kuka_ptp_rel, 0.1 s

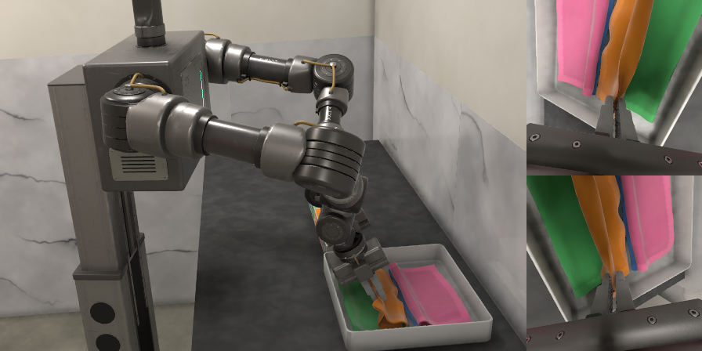R joints 86 22 -125 107 -46 -38 69, 528 -157 88, 43 7 -90, 89 14 44, 7. L joints 85 -8 -124 94 -67 -31 114, 501 16 87, 43 7 -90, -89 -15 -44, 5. Torso joints 842. Base. Camera 433 -1333 855, -11 92 -38, 99 10 -5

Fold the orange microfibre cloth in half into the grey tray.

R: PTP_REL {A1 -1.85, A2 0.81, A3 0.59, A4 0.46, A5 0.71, A6 -2.63, A7 -1.32}
R: GRIP(7.1)
L: PTP_REL {A1 -1.05, A2 -0.91, A3 -0.89, A4 -0.10, A5 -0.53, A6 -1.60, A7 1.56}
L: GRIP(0.0)
SET_torso({t1 1.6})
